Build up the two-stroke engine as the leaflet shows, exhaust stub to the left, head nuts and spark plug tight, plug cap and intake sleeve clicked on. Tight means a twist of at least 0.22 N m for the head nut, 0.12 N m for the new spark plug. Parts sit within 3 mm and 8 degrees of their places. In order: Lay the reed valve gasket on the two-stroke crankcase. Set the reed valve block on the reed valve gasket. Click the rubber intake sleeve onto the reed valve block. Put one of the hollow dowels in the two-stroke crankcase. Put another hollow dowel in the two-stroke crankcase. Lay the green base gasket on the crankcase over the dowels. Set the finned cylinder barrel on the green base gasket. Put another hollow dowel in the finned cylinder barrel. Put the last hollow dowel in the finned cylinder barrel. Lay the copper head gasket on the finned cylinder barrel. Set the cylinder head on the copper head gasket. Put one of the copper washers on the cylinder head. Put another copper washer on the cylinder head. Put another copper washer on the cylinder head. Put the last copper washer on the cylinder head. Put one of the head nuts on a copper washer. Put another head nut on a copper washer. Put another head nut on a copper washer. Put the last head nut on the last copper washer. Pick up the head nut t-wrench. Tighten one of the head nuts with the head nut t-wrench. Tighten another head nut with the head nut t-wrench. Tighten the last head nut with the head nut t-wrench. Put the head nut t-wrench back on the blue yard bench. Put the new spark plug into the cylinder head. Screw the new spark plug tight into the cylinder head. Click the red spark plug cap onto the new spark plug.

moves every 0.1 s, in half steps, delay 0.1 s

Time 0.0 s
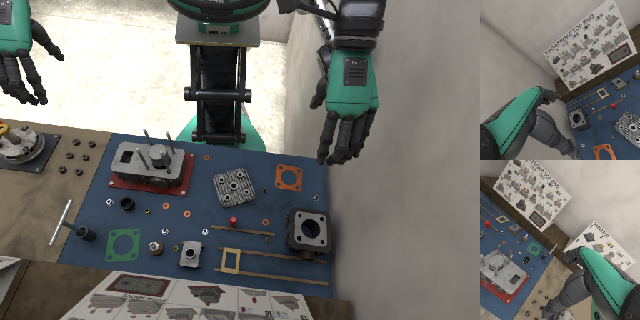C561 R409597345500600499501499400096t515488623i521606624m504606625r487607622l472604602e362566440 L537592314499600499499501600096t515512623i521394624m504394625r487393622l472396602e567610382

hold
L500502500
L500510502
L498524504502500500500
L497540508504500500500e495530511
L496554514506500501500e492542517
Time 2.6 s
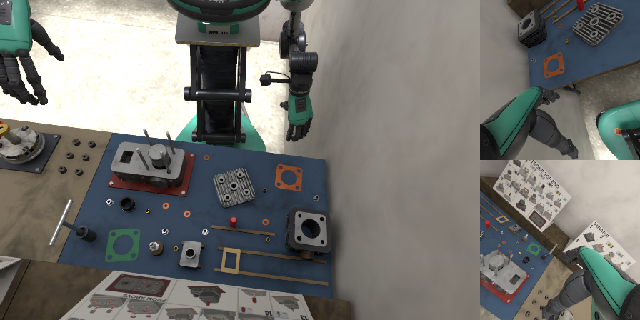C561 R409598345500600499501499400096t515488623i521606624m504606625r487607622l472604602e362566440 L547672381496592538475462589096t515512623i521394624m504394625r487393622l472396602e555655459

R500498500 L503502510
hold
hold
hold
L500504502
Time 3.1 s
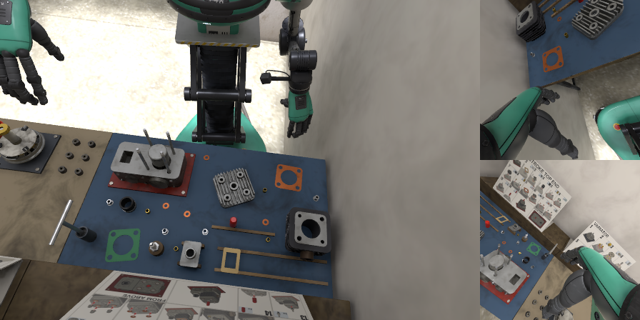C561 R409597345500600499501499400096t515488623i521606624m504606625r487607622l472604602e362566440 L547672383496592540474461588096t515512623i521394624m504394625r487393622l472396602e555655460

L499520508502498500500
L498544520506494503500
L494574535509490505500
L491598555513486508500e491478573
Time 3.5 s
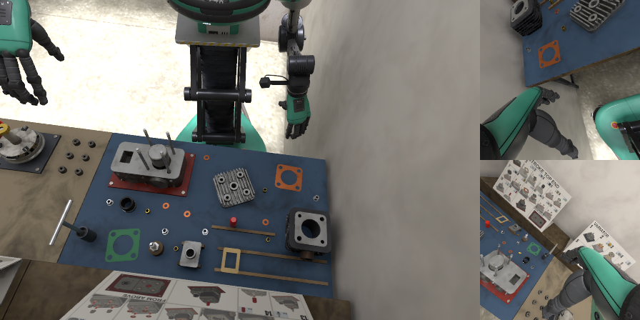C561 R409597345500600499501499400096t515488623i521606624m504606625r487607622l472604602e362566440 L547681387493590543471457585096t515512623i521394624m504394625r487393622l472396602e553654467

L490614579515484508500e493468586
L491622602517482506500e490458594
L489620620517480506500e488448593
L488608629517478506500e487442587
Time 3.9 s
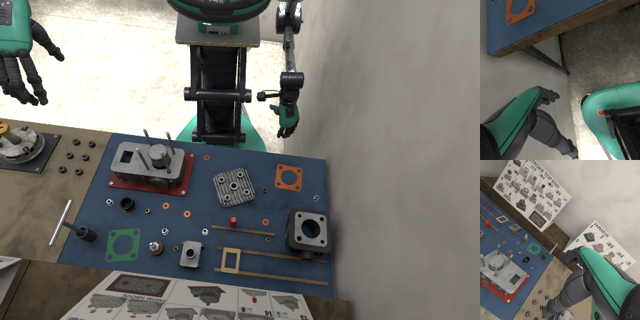C561 R409597345500600499501499400096t515488623i521606624m504606625r487607622l472604602e362566440 L544706408483583553463445575096t515512623i521394624m504394625r487393622l472396602e551645486

L490592632516480504500e488442577
L493570620514484502500e490446563
L494548596510488501500e493458543
L496528562506492501500e495472528
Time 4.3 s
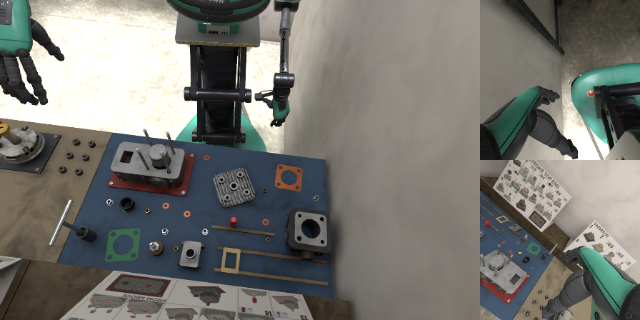C561 R409597345500600499501499400096t515488623i521606624m504606625r487607622l472604602e362566440 L542722434474577558456437564096t515512623i521394624m504394625r487393622l472396602e549634499

L498512530504496500500
L499502508
hold
hold
hold
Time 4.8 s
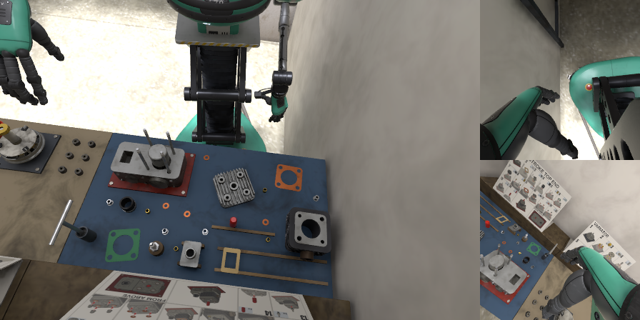C561 R409597345500600499501499400096t515488623i521606624m504606625r487607622l472604602e362566440 L541723438473576559455436562096t515512623i521394624m504394625r487393622l472396602e549633501

B502500506
B508499519
B515498535
B521498549
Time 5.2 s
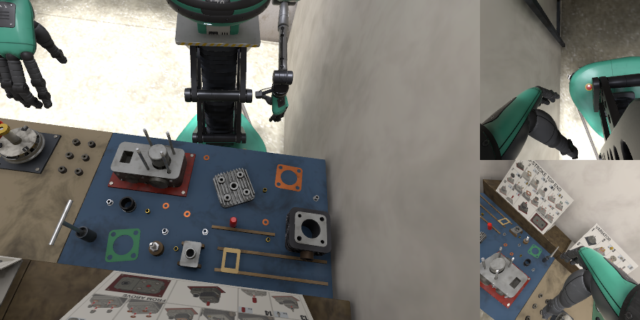C561 R415597339500600499506499400096t515488623i521606624m504606625r487607622l472604602e362566429 L542723438470576557452436560096t515512623i521394624m504394625r487393622l472396602e546633501

B526498560
B529497567
B530497570
B529498568
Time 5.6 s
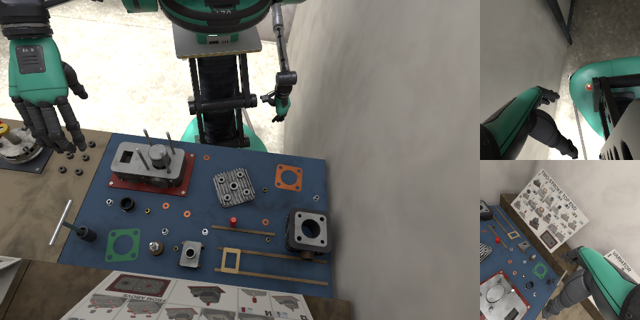C561 R438598314500600500525500403096t515488623i521606624m504606625r487607622l472604602e369566394 L544723436459576551441436549096t515512623i521394624m504394625r487393622l472396602e536633499

B526498561
B521498549
B514498535
B507499518
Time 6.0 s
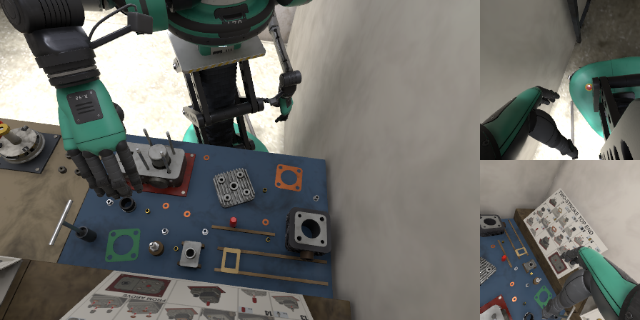C561 R459598299500600500539500408096t515488623i521606624m504606625r487607622l472604602e379566369 L545723435452576544435435540096t515512623i521394624m504394625r487393622l472396602e528633497

hold
hold
hold
hold
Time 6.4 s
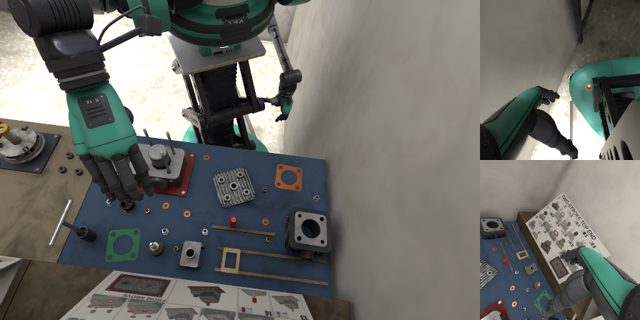C561 R460597299500600499540499408096t515488623i521606624m504606625r487607622l472604602e380566367 L545723436452576544434436540096t515512623i521394624m504394625r487393622l472396602e528633497

hold
Rm500497500
Ri498500500m500480498r500487501l500497502
Ri496500500m500453483r500460494l502476507
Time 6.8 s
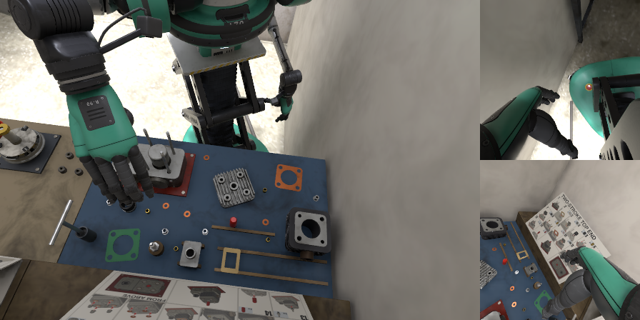C561 R460597299500600500540499408096t515488623i521606624m504600625r487604622l472604603e379566367 L545723436452576544434436540096t515512623i521394624m504394625r487393622l472396602e528633497

Ri495500500m502445459r502439468l506444494
Rm503461454r503450451l507440465
Ri498500500m502485468r502477453l504463454
Rr501496475l501492467
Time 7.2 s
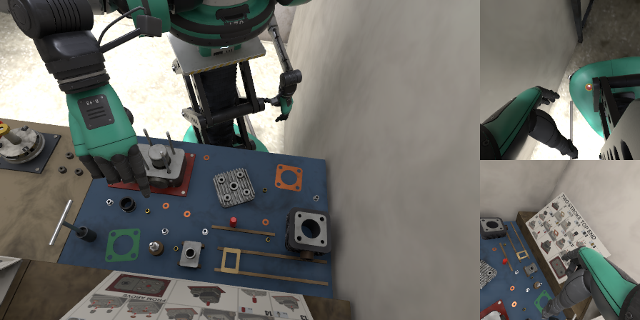C561 R460597299500600500540499408071t515488623i516604624m506544578r490540575l479538574e379566367 L545723436452576544435436540096t515512623i521394624m504394625r487393622l472396602e528633497

Rm500500496l500501486
Rr500500498
hold
R496502498502500498500l501500499
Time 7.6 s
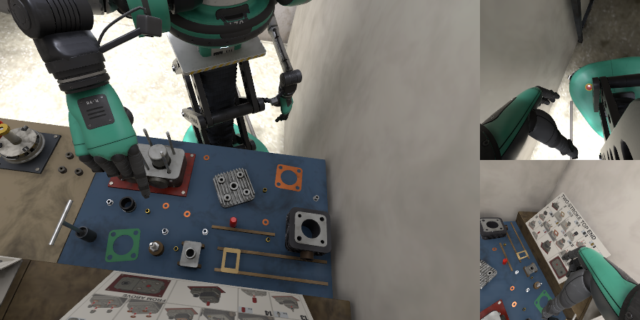C561 R460597299500600500540499408072t515488623i515606624m506544574r490540566l478539561e379566367 L545723436452576544434436540096t515512623i521394624m504394625r487393622l472396602e528633497

R493506493504498497500
R487512488505498495500e496516501
R484518484507496493500l500500499e494522501
R482522480509496489500e494532497
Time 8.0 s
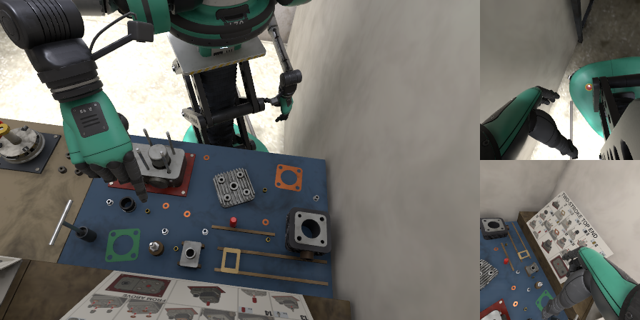C561 R458600297504600503541501409072t515488623i515606624m506544574r490540566l479539560e378570367 L545723436452576544435436540096t515512623i521394624m504394625r487393622l472396602e528633497

R485530478510494487500e494536497
R487538476510490485500
R493544473512488483500
R502552472512486483500
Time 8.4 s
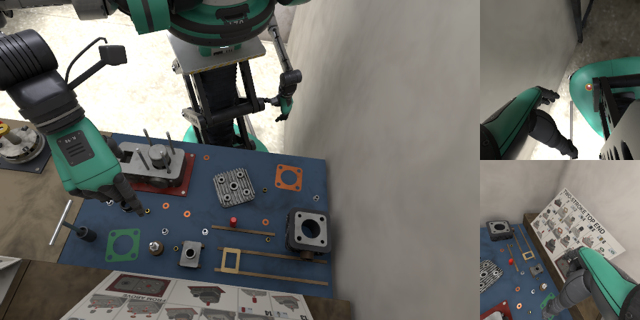C561 R455607292514598512548504412072t515488623i515606624m506544574r490540566l479539560e378579365 L545723436452576544435436540096t515512623i521394624m504394625r487393622l472396602e528633497

R511560473510482481500e511556477
R523564475508478481500e515546476
R537564476508476483500e524546467
R551568480506472483500e534546458
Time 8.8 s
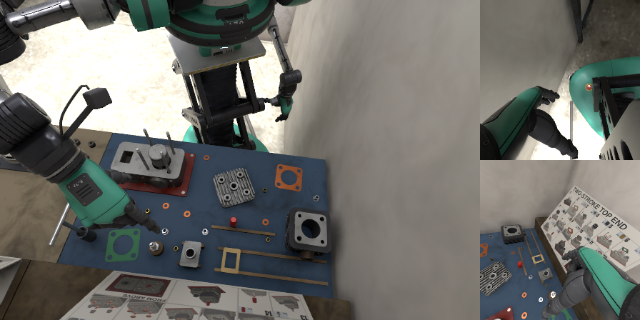C561 R460621287524594523561503421072t515488623i515606624m506544574r490540566l479539560e382591359 L545723436452576544434436540096t515512623i521394624m504394625r487393622l472396602e528633497

R563570482504470484500e537542458
R572568485500470488500e544536453
R578562488495468489500e548526454
R580560490493468493500e555518450
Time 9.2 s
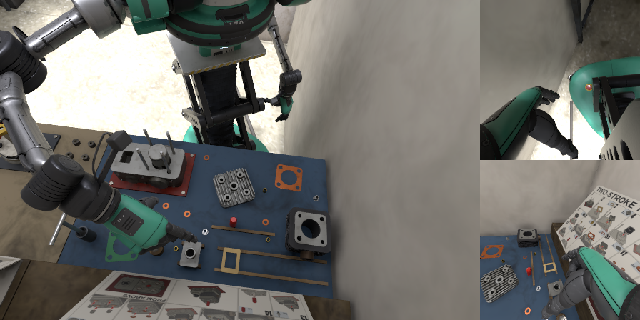C561 R475635284527592530578497438072t515488623i515606624m506544574r490540566l479539560e391599349 L545723436452576544434436540096t515512623i521394624m504394625r487393622l472396602e528633497

R580554492490468497500e559506449
R576548491488468500500e558498453
R570542491485470504500e558490457
R560536489483472506500e555484461
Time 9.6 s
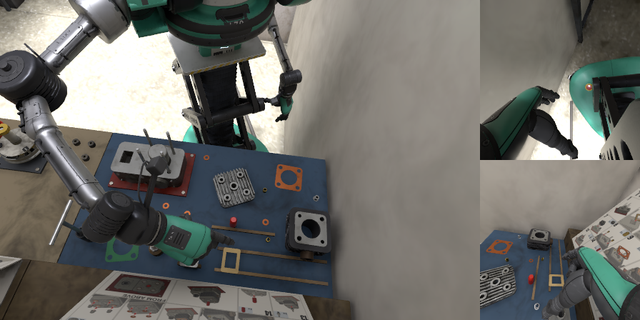C561 R491646282520594528591494458072t515488623i515606624m506544574r490540566l479539560e404599339 L545723436452576544434436540096t515512623i521394624m504394625r487393622l472396602e528633497

R550528486481474508500e553478466
R540522483481476510500e550474470
R533516480481478510500e545472475
R523512479481482510500e539474481
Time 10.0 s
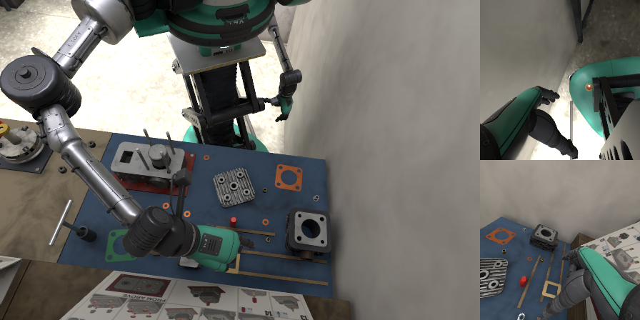C561 R500652278509598518597495477072t515488623i515606624m506544574r490540566l479539560e415594332 L545723436452576544434436540096t515512623i521394624m504394625r487393622l472396602e528633497

R517506478483486508500e532474486
R510502481485488508500e526476489
R506500485487490506500e519482492
R503498488491494505500e513488496
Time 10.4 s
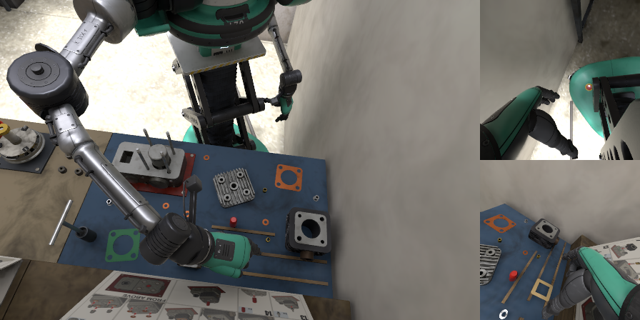C561 R503653273502600508599499486072t515488623i515606624m506544574r490540566l479539560e421589330 L545723436452576544435436540096t515512623i521394624m504394625r487393622l472396602e528633497

R503498492494496503500e506492499
hold
R500498500500500500500
hold
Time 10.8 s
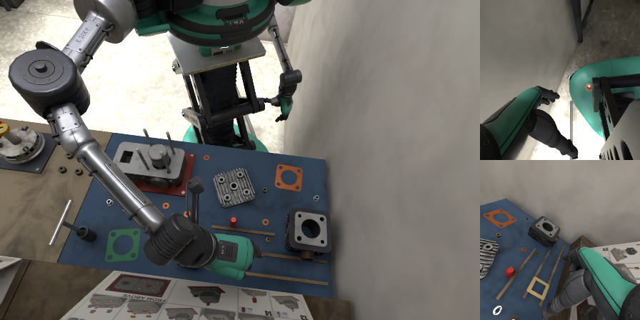C561 R503652272500600505599500488072t515488623i515606624m506544574r490540566l479539560e422588329 L545723436452576544435436540096t515512623i521394624m504394625r487393622l472396602e528633497

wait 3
R502500500
hold
hold
R500496502
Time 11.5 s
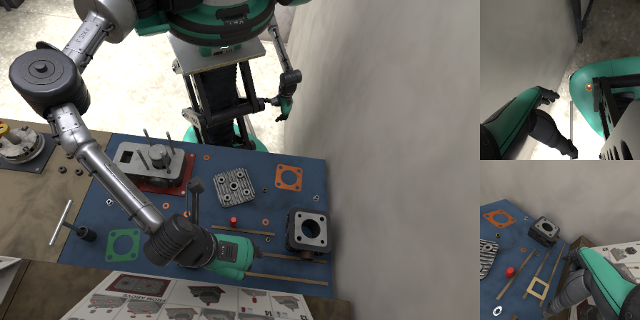C561 R503652272501600505599500488072t515488623i515606624m506544574r490540566l479539560e423588329 L545723436452576544435436540096t515512623i521394624m504394625r487393622l472396602e528633497

R500486502t500506501i500495501
R500476500t500511501i500489501
R500482500t500512501i500488501
R500498500t500511499i500487495
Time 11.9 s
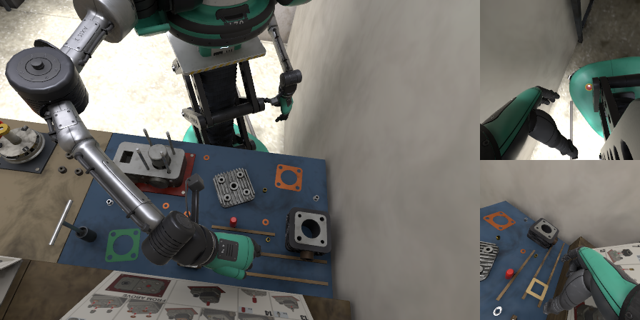C561 R503649272501600505599500488056t515498624i515595625m506544574r490540566l479539560e422587330 L545723436452576544435436540096t515512623i521394624m504394625r487393622l472396602e528633497

R500526500t500510494i500486487
R500550500t500512485i500487483
R500574500t501511484i500497492
R500588500t500504491i501498495e516536500
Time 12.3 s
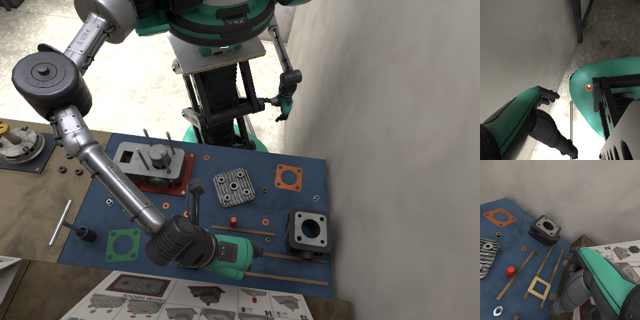C561 R503659272500600505599500488033t516513612i516579610m506544574r490540566l479539560e424592329 L545723436452576544434436540096t515512623i521394624m504394625r487393622l472396602e528633497

R500588502t499502498i500499499e518536500
R500576502t500506500i501492498m500500498r500500498l500500499e518534502
R500556500t500503499i500499500m500499500r500500499l501500500
R500536500t501507498i501494498m500500498r500500498l500500498
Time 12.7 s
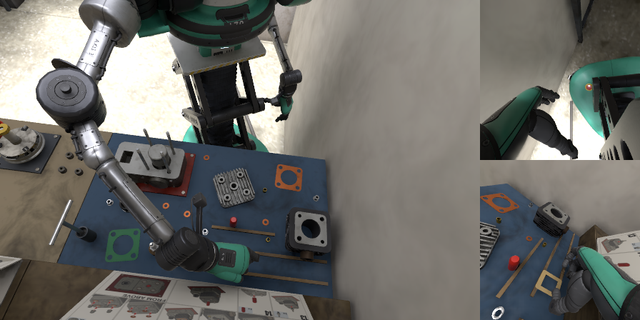C561 R503675272500600506599500488026t516518609i516574608m506544573r490540565l479539559e428599330 L545723436452576544434436540096t515512623i521394624m504394625r487393622l472396602e528633497

R500518500t500498498i499504499m500500501r500500501l500500501
Rl500500501
hold
Rt500498500i500501500
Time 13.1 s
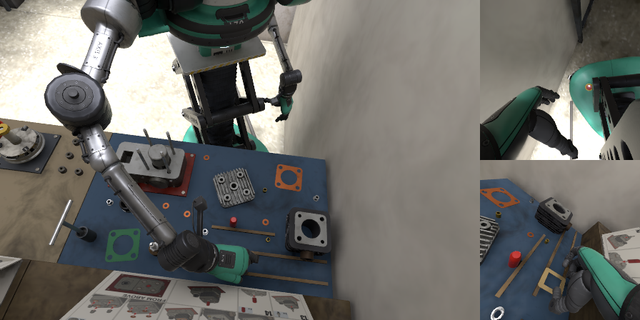C561 R503677272500600505599500488029t516517607i516578607m506544574r490540566l479539560e428600330 L545723436452576544435436540096t515512623i521394624m504394625r487393622l472396602e528633497

R500500500
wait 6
R498516500
R496530500
R496536500
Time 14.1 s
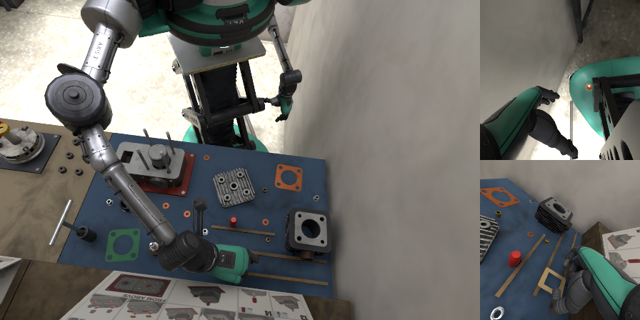C561 R503680272500600505599500488030t516516607i516578608m506544574r490540566l479539560e429602330 L545723436452576544434436540096t515512623i521394624m504394625r487393622l472396602e528633497

R496532498498500498500
R498520500
hold
hold
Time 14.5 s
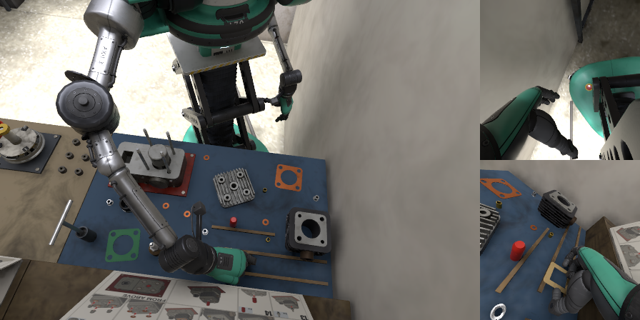C561 R502685272501600505599499488030t516516607i516578608m506544574r490540566l479539560e430605331 L545723436452576544434436540096t515512623i521394624m504394625r487393622l472396602e528633497

Rt500502499i500497500
Rt501505499i501495500
hold
Rt501504500i501495500
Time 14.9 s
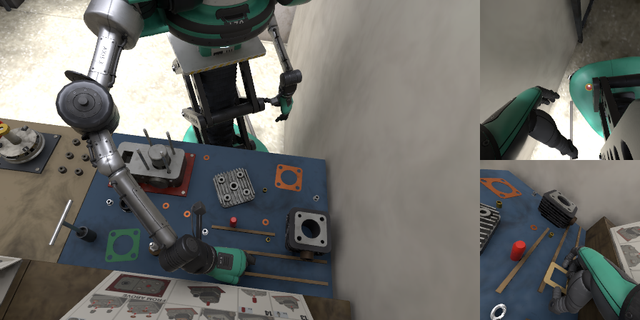C561 R502685272501600505599499488025t517519607i517575608m506544574r490540566l479539560e430605331 L545723436452576544435436540096t515512623i521394624m504394625r487393622l472396602e528633497

Rt500501500i500498500
Rt499503499i500496498m500500497r500500498l500500498
R500500500i500496498r500500497l501500497
Rt500504499i501495498m500500497r500500497
Rm500500497r500500497l501501497
Rm500500497r500500497
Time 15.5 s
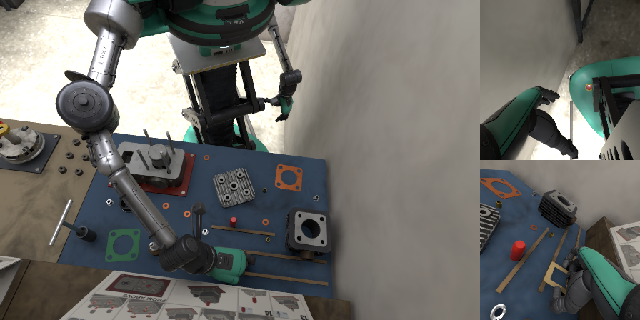C561 R502685272501600505599499488025t516519607i517574608m506544570r490540563l479539557e430605331 L545723436452576544435436540096t515512623i521394624m504394625r487393622l472396602e528633497

Rm500500497r500500497l500500498
R500496500m500500497r500500497l500500498
R500482500
R496464503i500495499m500500497r500501498l500501498
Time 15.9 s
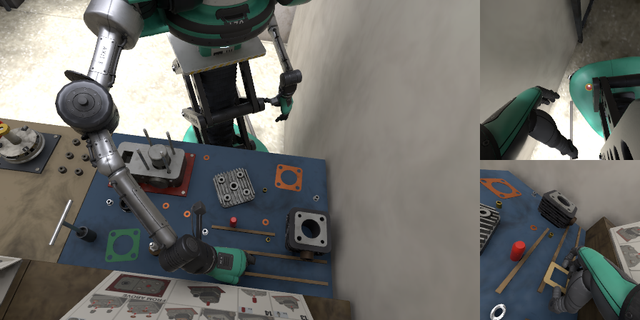C561 R502683272501600505599499488025t517519607i517574608m506544566r490540559l479540554e430604331 L545723436452576544435436540096t515512623i521394624m504394625r487393622l472396602e528633497

R484450516e458464499
R466444530e437456504
R446442548m500501500r500502499l500501499
R430440562
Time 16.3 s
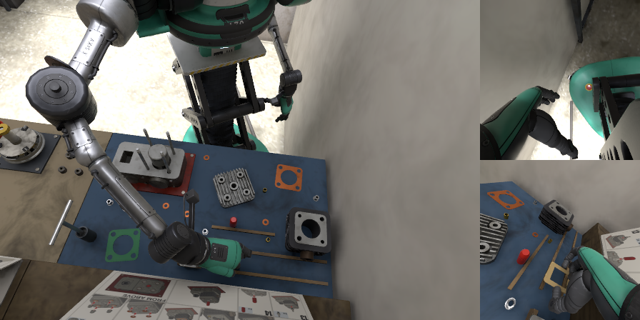C561 R496672278501600504599499488025t517519607i516574608m506544564r490541558l478541552e416596332 L545723436452576544435436540096t515512623i521394624m504394625r487393622l472396602e528633497

R420436573
R418434576
R416434578
R416434578
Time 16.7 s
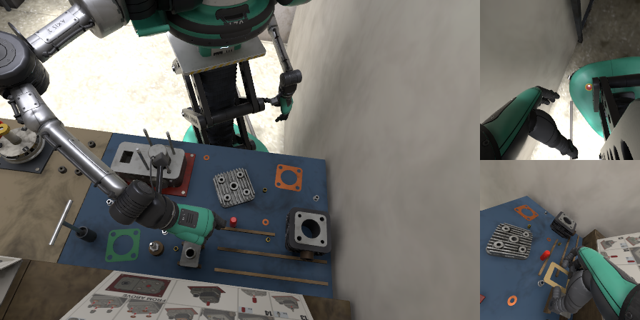C561 R479659294502600504599499488026t517519607i516574608m506545565r490542557l478541552e393588345 L545723436452576544435436540096t515512623i521394624m504394625r487393622l472396602e528633497

R416434576
R416434576
R414434576
R414434578
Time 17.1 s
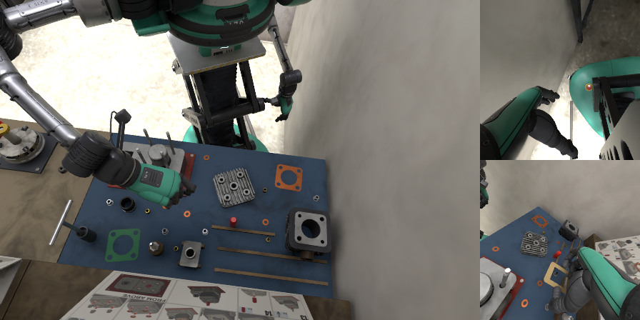C561 R461645310502600503599499488026t517519607i516574608m506545565r490542557l478541552e377585366 L545723436452576544435436540096t515512623i521394624m504394625r487393622l472396602e528633497

R416432578e456506611
R416432576e470514613
R416434574e480516614
R418440572e491514606
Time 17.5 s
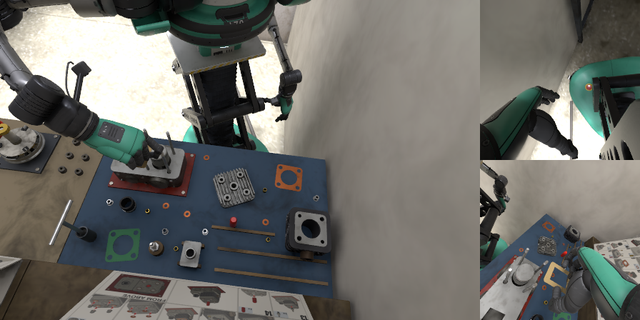C561 R443631326502600503599498487026t517519607i516574608m506545565r490542557l478541552e370587392 L545723436452576544435436540096t515512623i521394624m504394625r487393622l472396602e528633497

R427456567504498502500e498516595
R436474557
R450506544
R464536532
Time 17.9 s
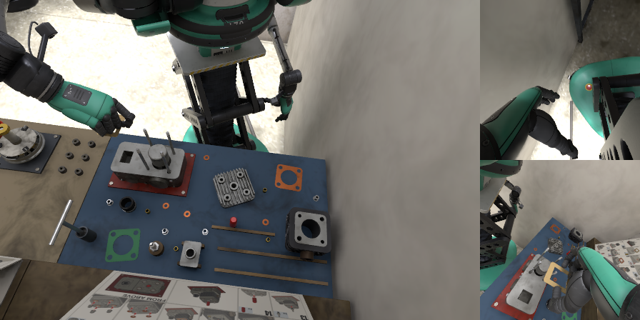C561 R430626338501600504599499488026t517519607i516574608m506545565r490542557l478541552e370590410 L545723436452576544434436540096t515512623i521394624m504394625r487393622l472396602e528633497

R478572517
R489598509e504504515
R496614501500500500500
R500618500
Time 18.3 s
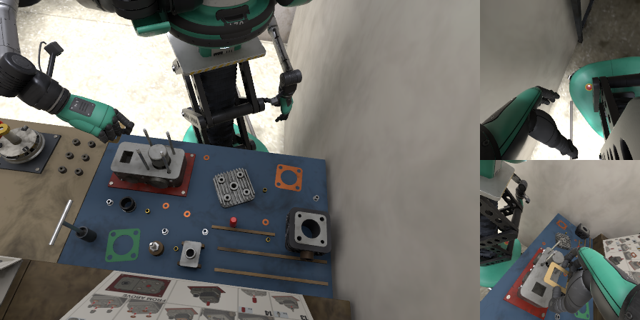C561 R426645341501600505599499488026t517519607i516574608m506545565r490542557l478541552e371590414 L545723436452576544435436540096t515512623i521394624m504394625r487393622l472396602e528633497

R500606500
R500588500e496506481
R500562500
R500540500
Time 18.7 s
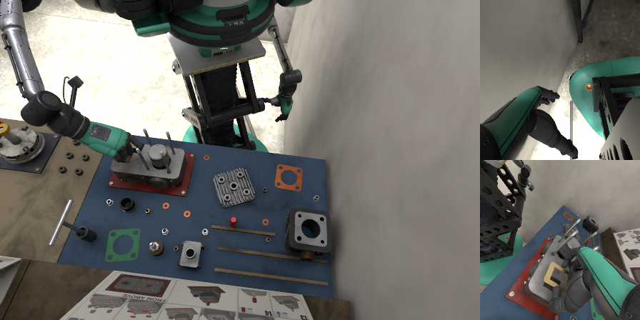C561 R426664341501600505599499488026t517519607i516574608m506545565r490542557l478541552e370591410 L545723436452576544434436540096t515512623i521394624m504394625r487393622l472396602e528633497

R500520500
hold
hold
hold
hold
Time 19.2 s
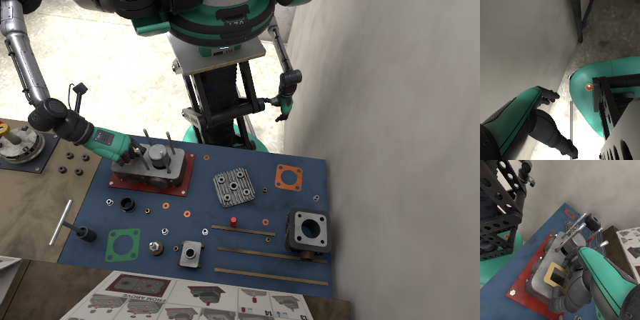C561 R426667341501600505599500488026t517519607i516574608m506545565r490542557l478541552e370591409 L545723436452576544434436540096t515512623i521394624m504394625r487393622l472396602e528633497

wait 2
R500500500
R496504500502500498500
R494508499504498499500
R494510499504498499500
R496510500
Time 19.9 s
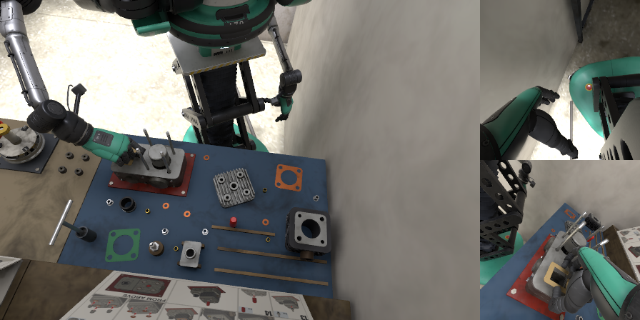C561 R426668341502600507599499489026t517519607i516574608m506545565r490542557l478541552e370591408 L545723436452576544434436540096t515512623i521394624m504394625r487393622l472396602e528633497

R496508500502500500500
R500506500
R500502500
hold
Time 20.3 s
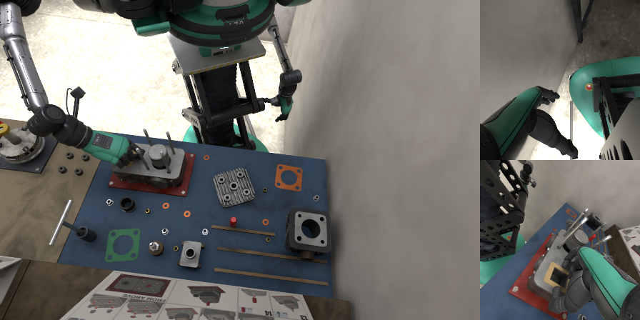C561 R425670341502600508599499489026t517519607i516574608m506545565r490542557l478541552e370591407 L545723436452576544435436540096t515512623i521394624m504394625r487393622l472396602e528633497

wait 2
Rt499504499i501496499
Rt499501500i500498500
Rt500499500i500501500
hold
Rt500498500i500502500
Rt499497502i499504500m500500501r500500501l500500501
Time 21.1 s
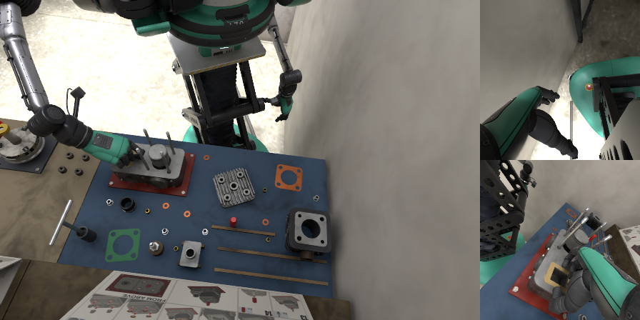C561 R425670341502600508599499489027t516518607i516575608m506545565r490542557l478541552e370591407 L545723436452576544434436540096t515512623i521394624m504394625r487393622l472396602e528633497

Rt500497502
Rt500497502
Rt500497501
Rt500497501
Rt500496501
hold
R500502500500500498500
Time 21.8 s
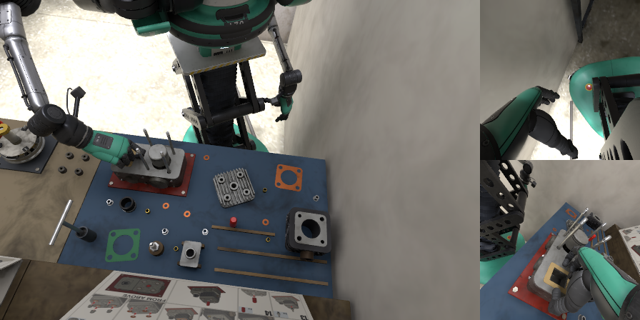C561 R425669341502600508599499489032t516515608i516579608m506545566r490542558l478541553e370591407 L545723436452576544435436540096t515512623i521394624m504394625r487393622l472396602e528633497

hold
R498504500
R498502500t500498501
R498490500
R498472500
